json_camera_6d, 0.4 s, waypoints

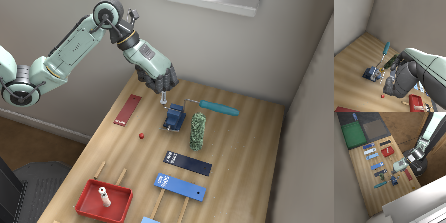R -32 -76 946, 1 64 77, 88 36 -31, 15, tips 22 32 129, 23 80 130, 8 53 89, -13 48 79. Base. Camera 859, -1 -64 -76
{"arm": {"position": [-0.032, -0.076, 0.946], "rotation": [0.475, -0.677, 0.562, 0.880, 0.359, -0.311], "gripper": 0.015, "thumb": [0.022, 0.032, 0.129], "index": [0.023, 0.080, 0.130], "middle": [0.008, 0.053, 0.089], "ring": [-0.013, 0.048, 0.079]}, "base": [0.000, 0.000, 0.000]}

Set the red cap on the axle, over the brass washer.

{"arm": {"position": [-0.084, 0.059, 1.017], "rotation": [0.590, -0.620, 0.517, 0.807, 0.449, -0.382], "gripper": 0.015, "thumb": [0.022, 0.032, 0.128], "index": [0.023, 0.080, 0.130], "middle": [0.008, 0.053, 0.089], "ring": [-0.013, 0.048, 0.079]}, "base": [0.000, 0.000, 0.000]}
